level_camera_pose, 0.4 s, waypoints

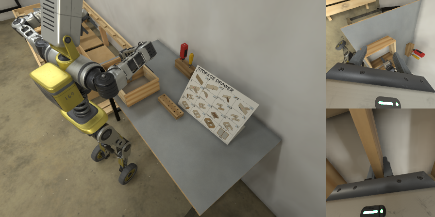R -248 942 985, 0 100 0, -60 0 80, 15. L -503 687 1205, 47 88 6, 87 -48 12, 75. Base. Camera 1001, 0 80 60, 100 0 0
R438736496500600500440500580015 L374672551547588506587452512075 B500500500

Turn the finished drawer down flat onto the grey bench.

R438736496501600500440500580000 L374671551547588506587452512075
